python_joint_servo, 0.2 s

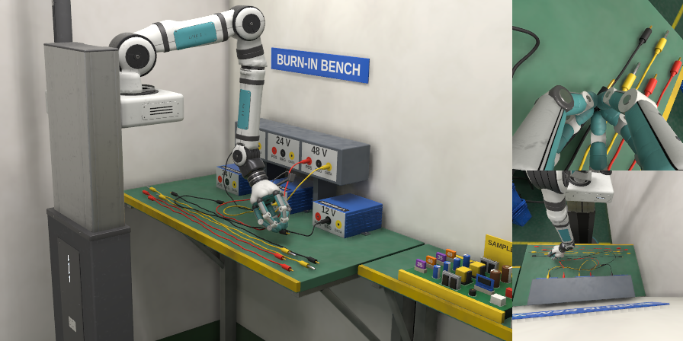R joints 14 70 114 68 -41 114, 413 -247 54, 3 -64 -77, -96 18 -19, 9, tips 0 -12 146, 10 -3 146, 6 9 146, -7 12 146, -11 -5 146. Torso joints 902. Base. Camera -895 -1759 752, 60 75 -25, 78 -62 1
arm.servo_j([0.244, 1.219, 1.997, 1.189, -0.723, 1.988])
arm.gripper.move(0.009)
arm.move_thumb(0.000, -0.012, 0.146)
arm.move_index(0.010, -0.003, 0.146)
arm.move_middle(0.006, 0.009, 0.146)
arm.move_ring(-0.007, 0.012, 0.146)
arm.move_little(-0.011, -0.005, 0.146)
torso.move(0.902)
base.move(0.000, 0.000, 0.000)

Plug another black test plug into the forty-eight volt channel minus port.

arm.servo_j([0.125, 1.210, 2.025, 1.251, -0.723, 2.017])
arm.gripper.move(0.000)
arm.move_thumb(0.000, -0.011, 0.145)
arm.move_index(0.007, -0.002, 0.144)
arm.move_middle(0.005, 0.007, 0.144)
arm.move_ring(-0.007, 0.009, 0.144)
arm.move_little(-0.008, -0.003, 0.144)
